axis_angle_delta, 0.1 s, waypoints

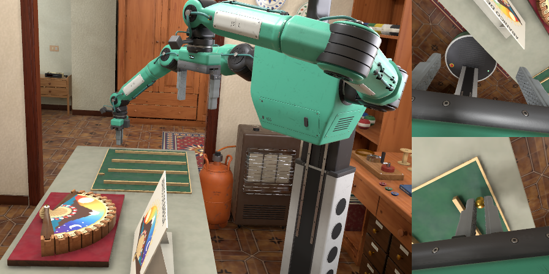R 159 -932 51, -1 -1 -100, -79 -62 1, 13. L 498 -9 460, 0 0 -100, 0 -100 0, 110. Base. Camera 1213 806 672, -65 -70 -27, -74 66 7

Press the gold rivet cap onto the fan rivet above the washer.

right position: 2.0 2.2 5.0; rotation: 0.71 -0.70 -0.07 0.6; gripper: 0.0
left position: 0.0 0.1 0.0
base: 0.0 0.0 0.0
